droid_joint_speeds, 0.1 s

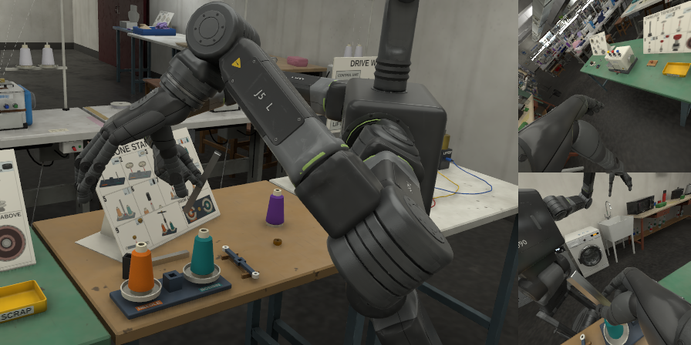R joints 92 31 -110 69 -24 91 134, 384 -120 268, -77 -3 -63, -4 100 0, 3, tips 15 36 125, 15 62 126, 7 45 64, -10 43 57, -22 42 52. L joints 115 91 -74 121 84 -99 43, 332 433 452, 0 -1 -100, -96 -29 1, 96, tips 15 12 123, 21 -106 124, 4 -106 125, -13 -107 122, -28 -104 102. Torso joints 380. Base. Camera 93 1070 711, 12 -94 -32, -99 -15 7

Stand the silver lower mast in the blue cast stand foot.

[-0.19, 0.00, -0.04, -0.11, 0.29, -0.36, 0.30, 1.00, 0.000, 0.000, 0.000, 0.000, 0.000, 0.000, 0.000, 0.000, 0.000, 0.000, 0.000, 0.000, 0.000, 0.000, 0.000, 0.01, -0.01, 0.01, -0.01, 0.01, -0.02, 0.00, 0.00, 0.000, 0.000, 0.000, 0.000, 0.000, 0.000, 0.000, 0.000, 0.000, 0.000, 0.000, 0.000, 0.000, 0.000, 0.000, -0.006, 0.000, 0.000, 0.00]
